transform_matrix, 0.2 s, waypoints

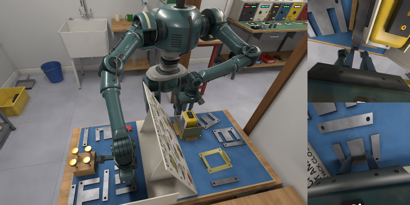R 540 -479 25, 0 0 -100, -98 19 0, 40. L 328 -60 61, -1 0 -100, -21 -98 0, 27. Base. Camera 841 -521 693, -67 33 -66, 41 91 4
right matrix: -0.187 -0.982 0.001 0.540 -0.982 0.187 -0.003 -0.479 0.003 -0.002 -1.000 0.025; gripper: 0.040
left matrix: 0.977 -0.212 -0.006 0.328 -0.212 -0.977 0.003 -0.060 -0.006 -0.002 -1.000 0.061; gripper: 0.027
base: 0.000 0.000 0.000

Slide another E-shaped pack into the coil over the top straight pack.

right matrix: -0.187 -0.982 0.002 0.540 -0.982 0.187 -0.005 -0.479 0.005 -0.003 -1.000 0.025; gripper: 0.028
left matrix: 0.977 -0.212 -0.001 0.341 -0.212 -0.977 -0.004 -0.063 0.000 0.005 -1.000 0.061
